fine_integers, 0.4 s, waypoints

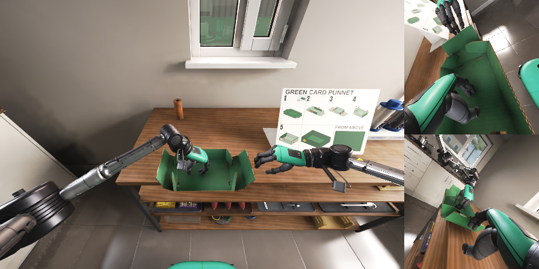R 440 -236 67, 15 48 -86, 26 82 50, 40, tips 15 19 124, 24 74 125, 7 74 126, -10 42 65, -22 39 59. L 452 27 21, -5 17 -98, -29 94 18, 30, tips 15 -25 124, 24 -69 125, 6 -71 126, -10 -40 66, -22 -39 60. Base. Head 0 35. Camera 137 0 510, 75 0 -66, 0 -100 0
44025,-23627,6712,4562,29254,7892,3960,1506,1919,12429,2375,7368,12537,660,7389,12554,-1041,4169,6463,-2176,3867,5920,45173,2681,2140,4553,-30692,-2822,3037,1524,-2453,12438,2367,-6929,12545,633,-7051,12558,-967,-4026,6604,-2167,-3947,5960,0,0,0,5,6104

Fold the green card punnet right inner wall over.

44437,-19291,6662,3541,29332,8728,4030,1490,1923,12422,2381,7385,12540,664,7403,12559,-1041,4072,6493,-2144,3879,5922,45116,2960,864,4563,-30571,-3205,3926,1541,-2428,12461,2573,-8852,12682,634,-7008,12597,-967,-4026,6652,-2136,-3970,5968,-12,6,2,11,6098
